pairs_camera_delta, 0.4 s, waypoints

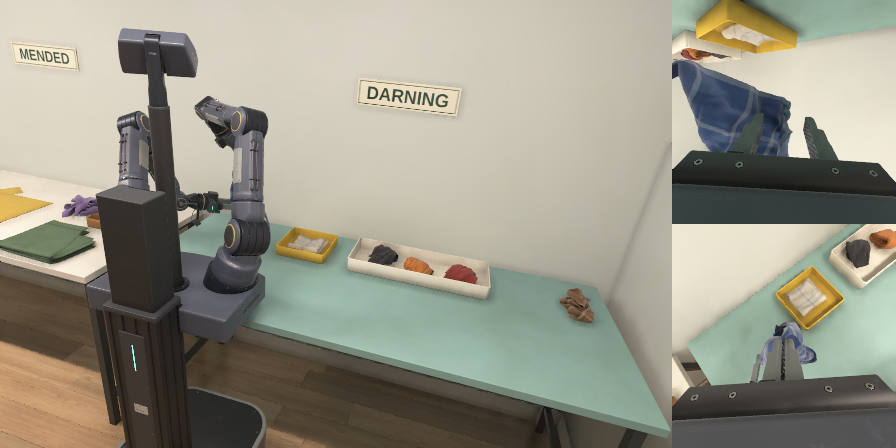R -370 -265 1647, 38 64 67, 63 35 -70, 2. L -424 -81 1767, 84 4 54, -49 -39 78, 50. Base. Camera 861, 8 -92 -40

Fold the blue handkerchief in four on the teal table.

R: position x=+0 y=+0 z=+0 grip=+2 | L: position x=+0 y=+0 z=+0 rotation rx=+0.0 ry=-0.1 rz=+0.0 grip=-38 | base forward=+0 left=+0 turn_left=+0.0
